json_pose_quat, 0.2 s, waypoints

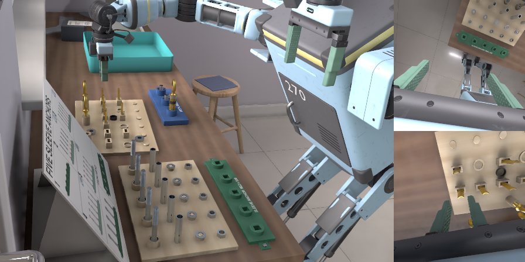R 568 -487 119, -1 0 -100, 12 99 0, 32. L 368 278 419, 0 0 -100, 0 -100 0, 110. Base. Camera 907 907 689, -40 -79 -47, -91 41 9
{"right": {"position": [0.568, -0.487, 0.119], "rotation": [0.003, -0.060, -0.998, 0.002], "gripper": 0.032}, "left": {"position": [0.368, 0.278, 0.419], "rotation": [0.000, -1.000, -0.001, 0.000], "gripper": 0.110}, "base": [0.000, 0.000, 0.000]}

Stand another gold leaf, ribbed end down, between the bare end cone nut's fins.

{"right": {"position": [0.575, -0.488, 0.113], "rotation": [-0.001, -0.090, -0.996, 0.004]}}
